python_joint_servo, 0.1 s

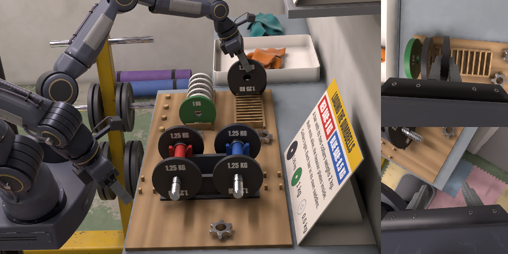R joints 5 -17 -17 121 -1 55 -60, 328 -317 1073, 36 25 -90, 57 -82 0, 69. L joints 28 39 4 60 -11 50 -25, 629 487 994, 43 0 -90, 0 -100 0, 13. Torso joints 518. Base. Camera 607 -1432 1853, -8 87 -49, 100 6 -7
right.servo_j([0.094, -0.298, -0.292, 2.107, -0.015, 0.952, -1.055])
right.gripper.move(0.069)
left.servo_j([0.482, 0.685, 0.071, 1.045, -0.187, 0.869, -0.434])
left.gripper.move(0.013)
torso.move(0.518)
base.move(0.000, 0.000, 0.000)

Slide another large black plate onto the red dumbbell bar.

right.servo_j([0.094, -0.297, -0.295, 2.109, -0.014, 0.949, -1.058])
left.servo_j([0.437, 0.577, 0.064, 1.117, -0.197, 0.901, -0.391])
left.gripper.move(0.007)
